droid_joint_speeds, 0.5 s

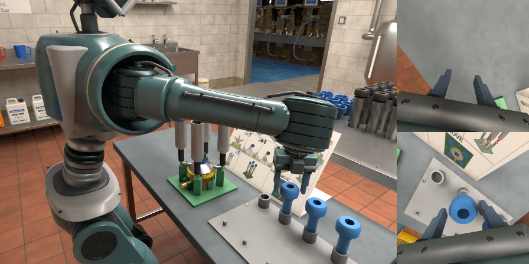R joints 85 56 -106 95 -95 70 -11, 465 -314 125, 0 0 -100, 77 -64 0, 68. L joints 93 72 -117 116 80 -68 -82, 369 329 134, 0 0 -100, 79 -62 0, 46. Torso joints 433. Base. Camera -132 -722 601, 50 76 -40, 84 -55 1

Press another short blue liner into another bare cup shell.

[-0.03, -0.02, 0.00, -0.03, 0.00, -0.02, -0.01, 0.64, 0.00, 0.00, 0.00, 0.00, 0.00, 0.00, 0.00, 0.58, 0.000, 0.000, 0.000, 0.000]
